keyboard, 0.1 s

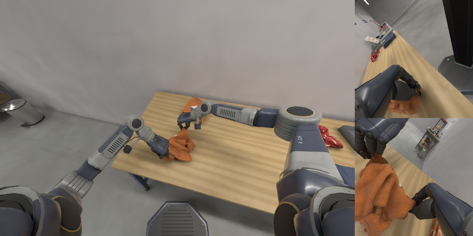R 38 600 433, 0 100 1, -95 0 31, 0, tips 14 39 125, 25 49 125, 6 49 125, -10 43 56, -22 42 51. L -84 599 259, 0 100 0, -93 0 38, 0, tips 14 -39 125, 24 -47 125, 6 -52 126, -10 -43 56, -22 -42 51. Base. Head 0 49. Camera 1534, 0 75 66, 100 0 0

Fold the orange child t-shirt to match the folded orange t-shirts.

R> d5 r7 s1 e1 L> a2 r8 s2 q1
